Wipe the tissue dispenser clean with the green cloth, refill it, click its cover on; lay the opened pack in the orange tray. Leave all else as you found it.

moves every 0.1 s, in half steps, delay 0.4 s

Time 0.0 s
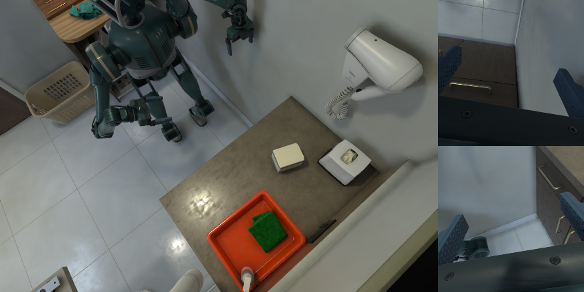C567 R419713383583542537542497409110e326746379 L502718463501600500583500555110e435629467

hold
B503499500
B509495502
B519489504
B528484505
B537480507
B544476508
B550473509
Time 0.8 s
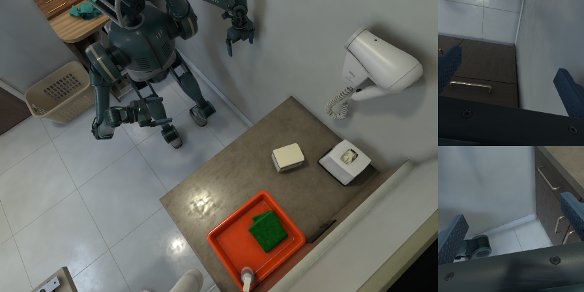C567 R419713379583542537543497410110e327746374 L503718460501600499583500556110e435629462

B554470510
B557469511
B559468511
B558468511
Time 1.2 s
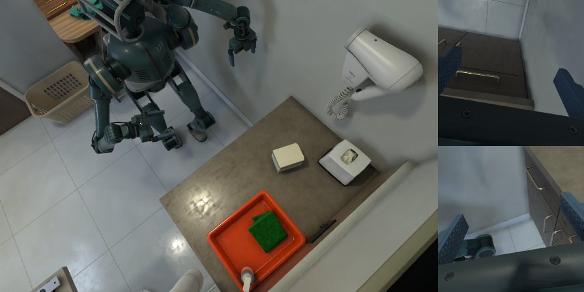C567 R423713362582542539544497410110e330746358 L505718444501600499582500557110e437629449

B557469510
B553471510
B548474509
B541478508
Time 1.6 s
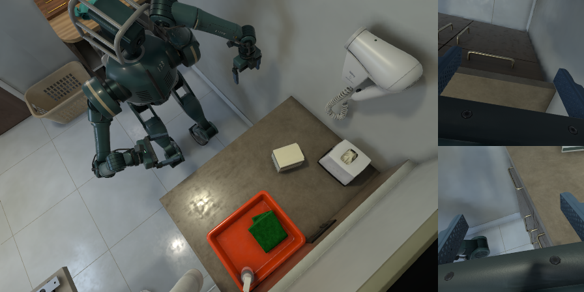C567 R430713331580542542548497412110e339746321 L509718416501600500580500560110e442629416

B534482506
B526486505
B518490503
hold
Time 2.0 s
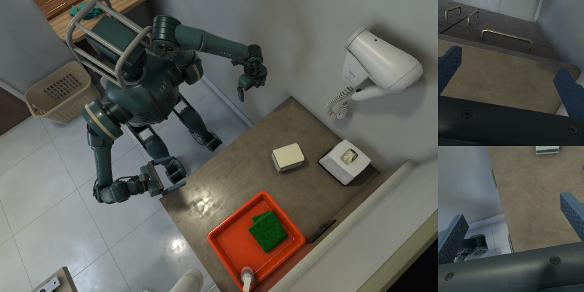C567 R436713310579542544550497413110e344746301 L513718397501600500578500562110e445629398

hold
hold
hold
hold
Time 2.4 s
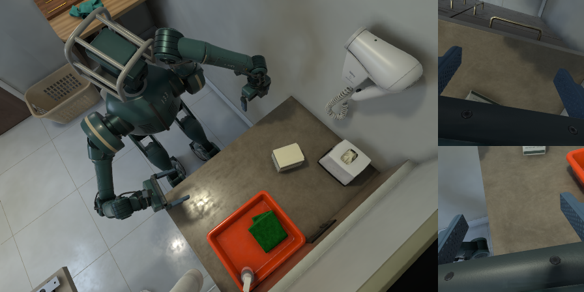C567 R439713299579542545551497414110e348746286 L515718387501600500577500563110e447629385

hold
L511500508508500502500
L528498517518500504500
L552496528535500506500
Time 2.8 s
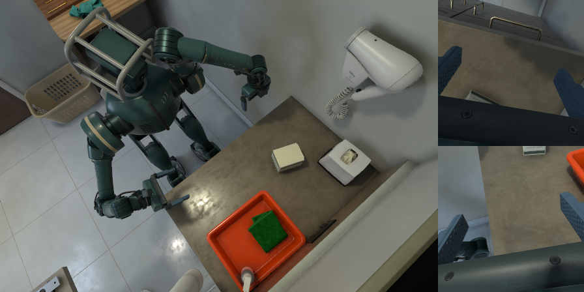C567 R439713300579542545551497414110e348746286 L515718388501600500577500563110e447629385

L570490539551500509500e569546439
L577482544563498511500e577564432
L577474544573496508500e577582428
L567466534578496505500e563592428
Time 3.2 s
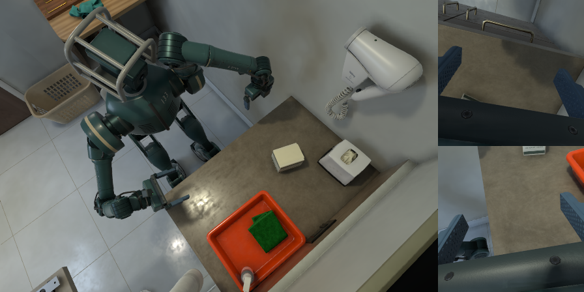C567 R439713300579542545551497414110e348746286 L521717391498599514578493563110e453632379

L552458524580494504500e554596436
L540452514579494502500e543596446
L532448508580496499500e535596456
L526444502581496498500e531594465
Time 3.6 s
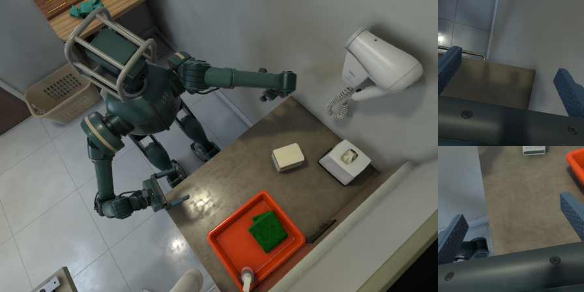C567 R439713300579542545551497414110e348746286 L535713400491583555577471556110e466643368

L521442497579496497500e524590473
L516440496579498497500e520588478
L512438493580500496500e516580484
L508436486580500496500
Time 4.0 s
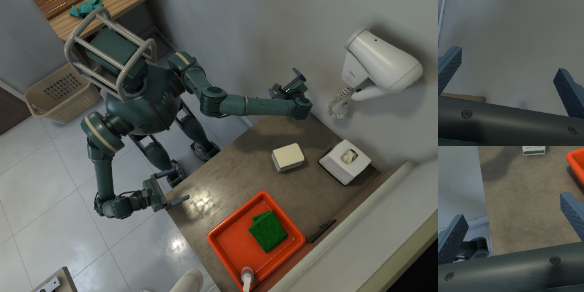C567 R439713300579542545551497414110e348746286 L544702402487538592576445534110e476664356

L504436479580498499500
L500440468578496500500
L496442461580494499500e504568500
L495450455579490502500e507580505
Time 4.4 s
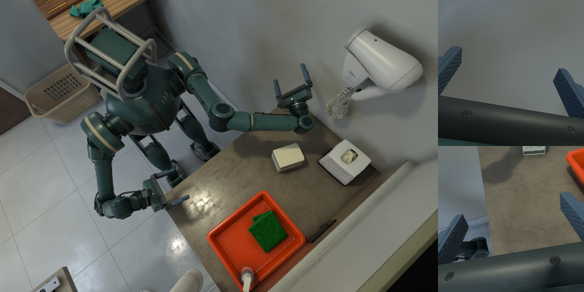C567 R439713300579542545551497414110e348746286 L547689401486480597574433497110e481682351

L493460447579488502500e504606511
L493468438578486500500e499622523
L492474431578482500500e503614535
L490480425577478498500e508602544
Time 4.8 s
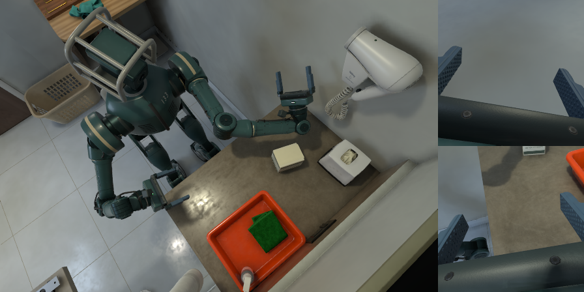C567 R439713300579542545551497414110e348746286 L547676393483430569575445463110e482698350

L489482419575476495500e514578545
L491486414574474489500e521552541
L492492411572470485500e526534538
L491498409569468480500e527524536
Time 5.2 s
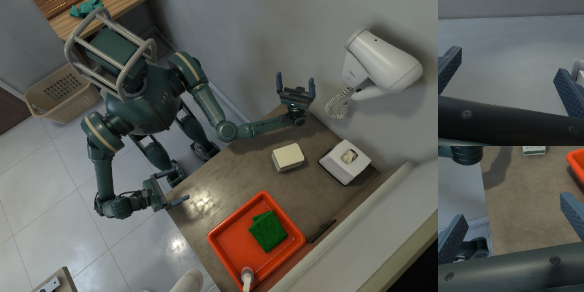C567 R439713300579542545551497414110e348746286 L546669379479404516581473447110e483722355

L491502409567466476500e527516533
L495508416564464471500e530512534
L499514425561462466500e534506536
L505520435558462461500e538500539
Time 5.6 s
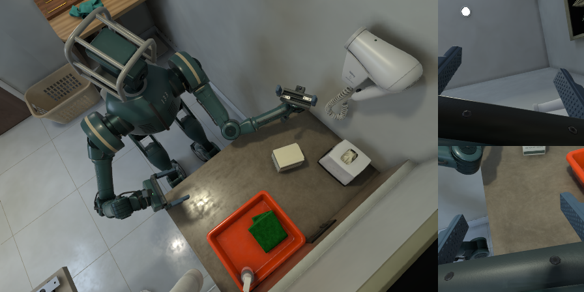C567 R439713300579542545551497414110e348746286 L544667360474412460590493456110e487735364

L511524446555466456500e540494539
L517530456553468452500e543490540
L519532464551470449500e543486540
L520534470551474444500e540482539
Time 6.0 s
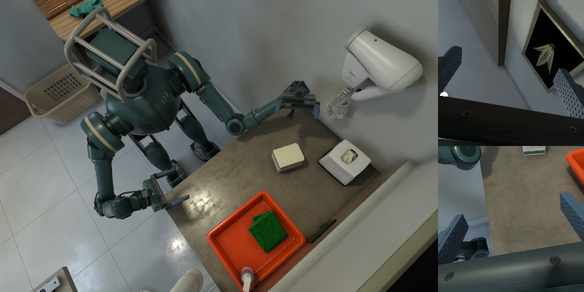C567 R439713300579542545551497414110e348746286 L543670342475449418597488478110e493737371

L518536474550480442500
L517538477550484442500
L520540478549488441500
L522536478550494442500
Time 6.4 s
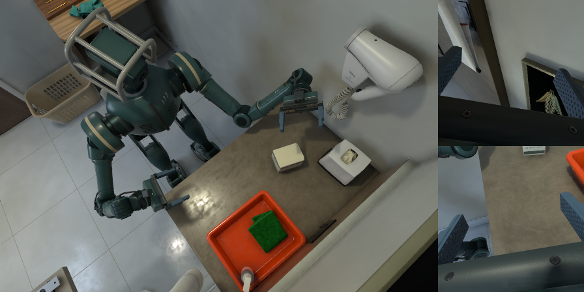C567 R439713300579542545551497414110e348746286 L547678331488499401588454489110e504735382

L525534479553500443500e538454539
L530532483554502445500
L533532489554504445500
L535530492554508445500e523450521
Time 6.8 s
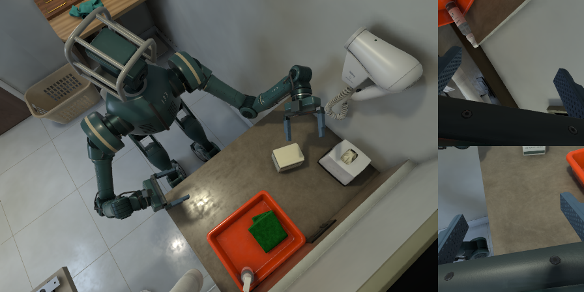C567 R439713300579542545551497414110e348746286 L552687326505539408563427473110e511729390

L537530497554512445500e522450522
L548532503551514444500
L558534505550518445500
L565538505547524444500
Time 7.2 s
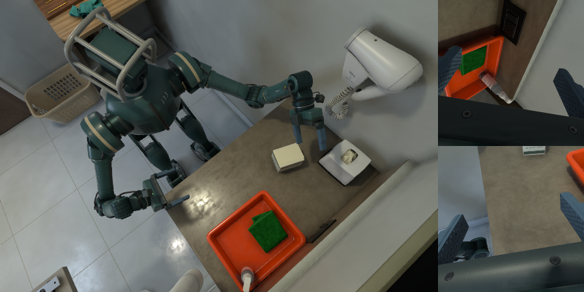C567 R439713300579542545551497414110e348746286 L558693323522564427534425444110e516721395

L569542510544530443500
L574546514541536445500
L572548515535542448500
L564548517529544457500
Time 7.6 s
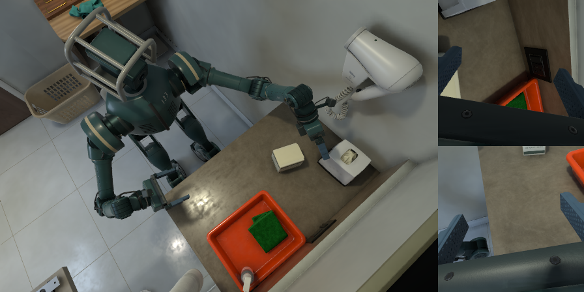C567 R439713300579542545551497414110e348746286 L571701324547574453492451413110e520711399

L552544519523542467500
L537530516517532477500
L521518509509520488500
L509508504504510495500
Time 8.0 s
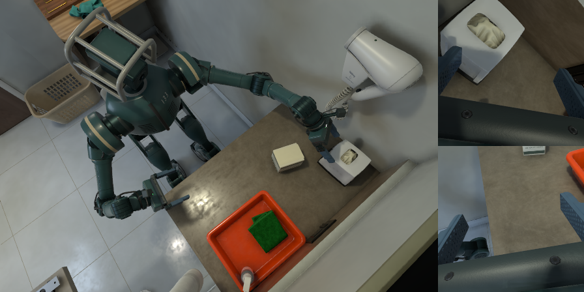C567 R439713300579542545551497414110e348746286 L586711328561566457453486413110e521714408

hold
hold
hold
L508508493504504503500
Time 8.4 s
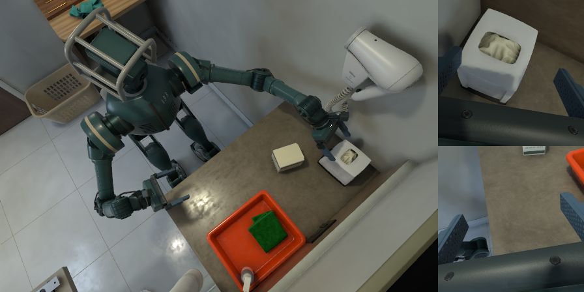C567 R439713300579542545551497414110e348746286 L592716330561563452438500421110e522715412

L517516486508508507500
L527524483511512512500
L532528484513514516500
L529530491513514516500
L523528496514514513500
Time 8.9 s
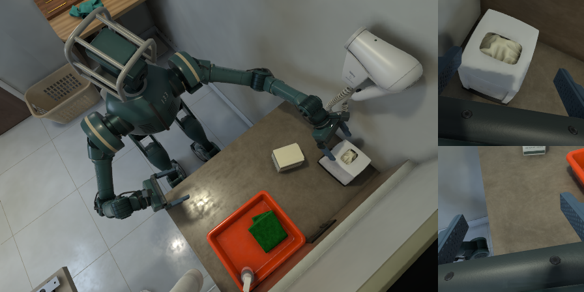C567 R439713300579542545551497414110e348746286 L593717330560564452437500422110e522715412

L520524503513512511500
L515516506509510509500
L507510505
hold
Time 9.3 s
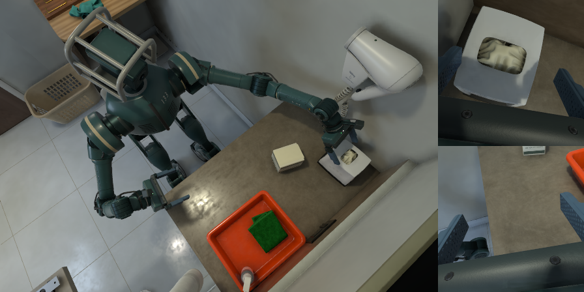C567 R439713300579542545551497414110e348746286 L600723327546576454429500430110e520706397

hold
hold
L500510500
L500520500
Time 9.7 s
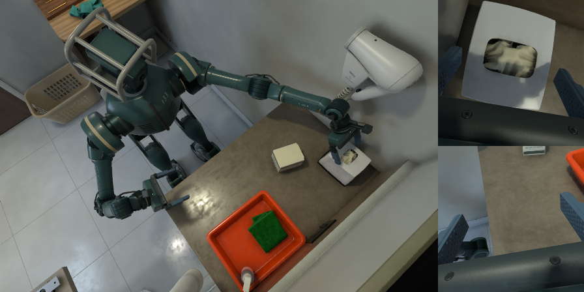C567 R439713300579542545551497414110e348746286 L602726328539580455425500434110e519700392

L500528500501502502500
L498528501
L498530501500502500500
L501532502
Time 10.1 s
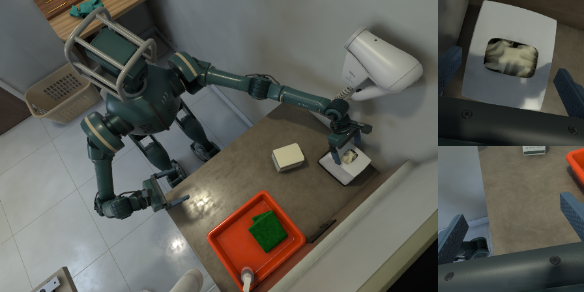C567 R439713300579542545551497414110e348746286 L602728328540580455425500434110e519702393

L500528500498502501500
L500524500
hold
L500504500
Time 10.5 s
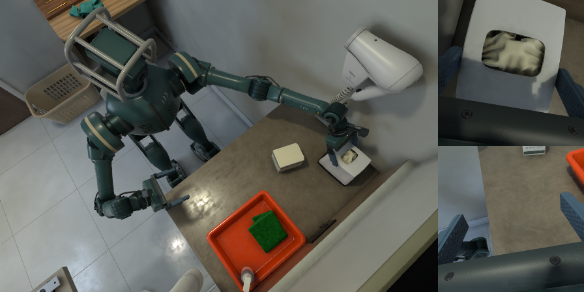C567 R439713300579542545551497414110e348746286 L602734328539581455424500435110e519705394

hold
L498502501500500500480
hold
L500500500
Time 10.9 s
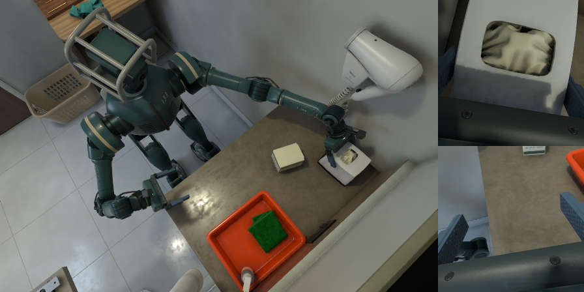C567 R439713300579542545551497414110e348746286 L602738328538581454423500436110e519706394

hold
hold
hold
L492486493
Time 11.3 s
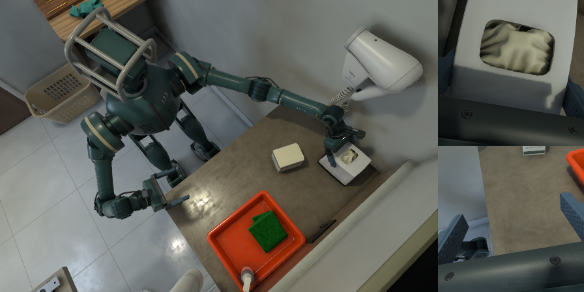C567 R439713300579542545551497414110e348746286 L602739328538581454423500436105e519707394

L482468485
L472440479
L464418477
L468400483
L473388492
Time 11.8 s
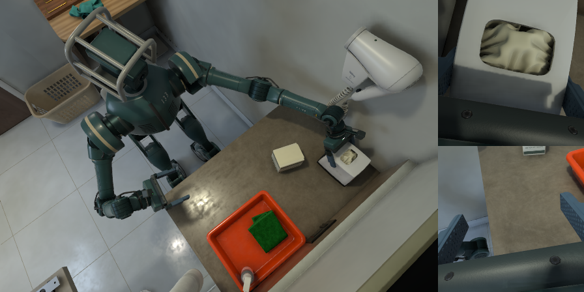C567 R439713300579542545551497414110e348746286 L601737327538581455423500436105e519707394

L457396497e502472499
L433414494
L410452495
L394482495500502500500
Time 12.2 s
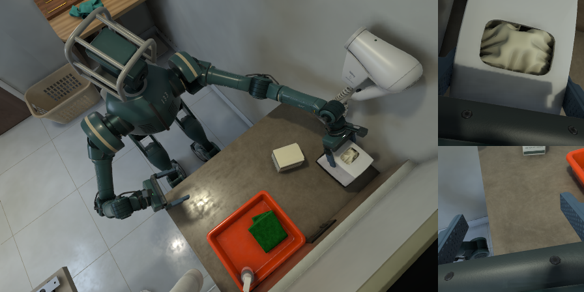C567 R439713300579542545551497414110e348746286 L594719323538581455424500436105e520702394

L385500495
R500500500500500500460 L382502493
R500500500500500500460 L379502492
R502502499500500500460 L379502492
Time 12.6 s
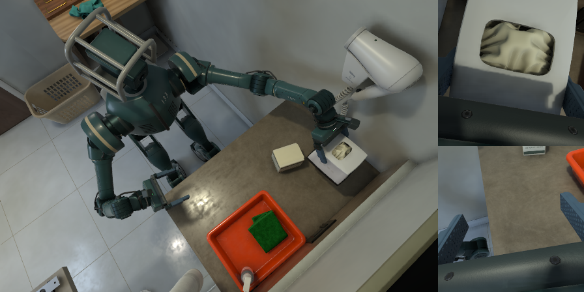C567 R439713300579542545551497414110e348746286 L578703322538580454424500436105e521700396

R511510496497498504460 L379502492500502500500e499504498
R523522492494496510460 L379502492e504482507
R536534487491494517460 L382500493e505464504
R548542483488492520460 L382502493e503448498
